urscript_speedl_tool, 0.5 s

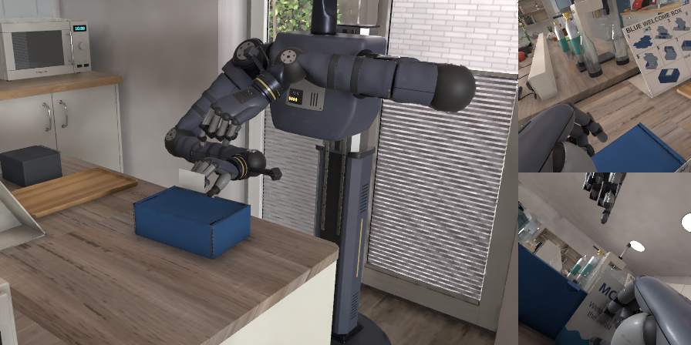R -132 460 1183, -51 57 -64, -35 -82 -45, 7, tips 15 31 125, 15 62 126, 7 44 74, -10 40 66, -21 39 60. L -86 301 1092, -37 91 18, 71 15 69, 31, tips 15 -14 124, 15 -77 125, 6 -43 75, -10 -40 66, -22 -39 60. Base. Camera 1379, 1 32 95, 100 -2 0

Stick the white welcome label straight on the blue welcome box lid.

speedl(in_tool([0.000, 0.000, 0.000, 0.00, 0.00, 0.00]), a=5) # right
rq_move(238) # right
set_thumb([0.000, 0.000, 0.000]) # right
set_index([0.000, 0.000, 0.000]) # right
set_middle([0.000, 0.000, 0.000]) # right
set_ring([0.000, 0.000, 0.000]) # right
set_little([0.000, 0.000, 0.000]) # right
speedl(in_tool([0.056, 0.029, 0.047, 0.23, 0.16, -0.55]), a=5) # left
rq_move(200) # left
set_thumb([0.000, -0.014, 0.000]) # left
set_index([0.000, 0.010, 0.000]) # left
set_middle([0.000, 0.000, 0.000]) # left
set_ring([0.000, 0.000, 0.000]) # left
set_little([0.000, 0.000, 0.000]) # left
set_base([0.000, 0.000, 0.000])
